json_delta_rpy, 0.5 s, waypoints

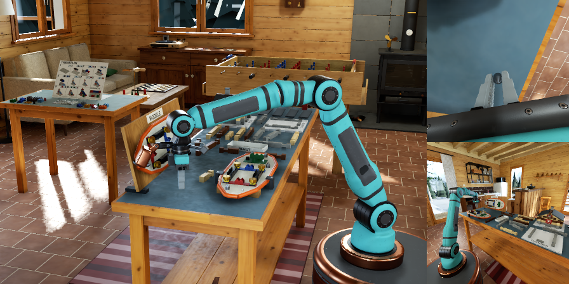R 875 167 63, 0 0 -100, -4 100 0, 15. Base. Camera 965 1904 735, -11 -95 -28, -99 12 0

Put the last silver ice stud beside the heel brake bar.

{"arm": {"position": {"x": -104.1, "y": 10.1, "z": 38.0}, "rotation": {"roll": 0.0, "pitch": -0.1, "yaw": -26.4}, "grip": 0.00}, "base": {"forward": 0.0, "left": -0.1, "turn_left": 0.0}}
